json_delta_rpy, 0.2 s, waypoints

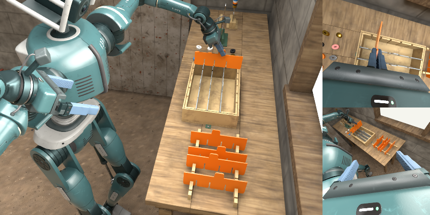R 273 -244 542, 36 73 -58, 90 -43 1, 110. L 388 605 200, 52 14 -84, 26 -97 0, 3. Base. Camera 694 -680 1031, -32 67 -67, 90 44 0

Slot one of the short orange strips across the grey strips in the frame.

{"right": {"position": {"x": 0.1, "y": -0.1, "z": -0.2}}, "left": {"position": {"x": -7.3, "y": 20.1, "z": -18.8}, "rotation": {"roll": 0.2, "pitch": 0.1, "yaw": -0.1}, "grip": 0.00}, "base": {"forward": -0.2, "left": 0.1, "turn_left": 0.0}}
